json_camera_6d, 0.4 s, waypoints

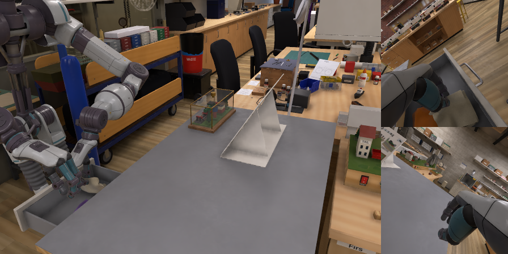R -346 176 828, 27 90 33, 88 -10 -45, 24, tips 21 36 153, 30 80 155, 6 80 154. L -428 207 1180, 9 85 52, 45 -50 74, 0, tips 22 -46 154, 29 -67 154, 6 -65 155. Base. Camera 1506, -3 -90 -44
{"right": {"position": [-0.346, 0.176, 0.828], "rotation": [0.378, -0.413, 0.829, 0.885, -0.102, -0.455], "gripper": 0.024, "thumb": [0.021, 0.036, 0.153], "index": [0.030, 0.080, 0.155], "middle": [0.006, 0.080, 0.154]}, "left": {"position": [-0.428, 0.207, 1.180], "rotation": [-0.890, -0.168, 0.424, 0.447, -0.500, 0.742], "gripper": 0.000, "thumb": [0.022, -0.046, 0.154], "index": [0.029, -0.067, 0.154], "middle": [0.006, -0.065, 0.155]}, "base": [0.000, 0.000, 0.000]}

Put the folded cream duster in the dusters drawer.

{"right": {"position": [-0.346, 0.176, 0.829], "rotation": [0.378, -0.413, 0.828, 0.885, -0.103, -0.455], "gripper": 0.024, "thumb": [0.021, 0.035, 0.153], "index": [0.030, 0.080, 0.154], "middle": [0.006, 0.080, 0.154]}, "left": {"position": [-0.434, 0.227, 1.174], "rotation": [-0.890, -0.173, 0.422, 0.445, -0.524, 0.726], "gripper": 0.000, "thumb": [0.024, -0.070, 0.145], "index": [0.029, -0.053, 0.149], "middle": [0.006, -0.057, 0.151]}, "base": [0.000, 0.000, 0.000]}
